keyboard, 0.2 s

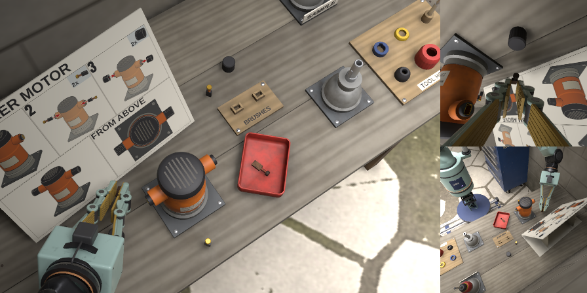R -165 981 262, 13 64 75, -99 0 17, 12. Base. Camera 1059, 4 94 35, 100 -4 0

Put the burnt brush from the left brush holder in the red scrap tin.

> a6 r36 s12 i2 q4 j1 x12
